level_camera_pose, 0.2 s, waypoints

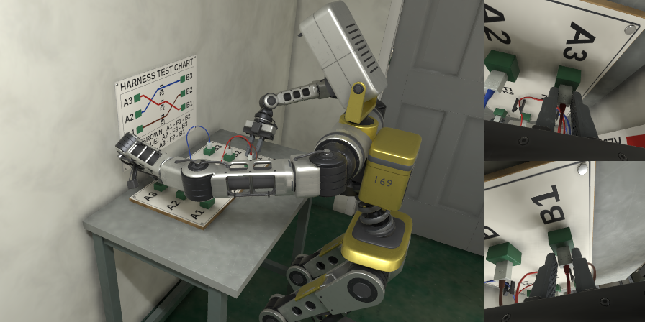R 75 689 1306, -26 81 -52, 88 -2 -47, 21. L -230 689 1111, 27 80 53, -89 0 46, 18. Base. Camera 746, 3 48 88, 100 -6 0
R519672576474581448588498453021 L442672528527580553411500546018 B500500500

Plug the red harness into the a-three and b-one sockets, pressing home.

R519670578474581448588498453036 L442670527527580553412500547036
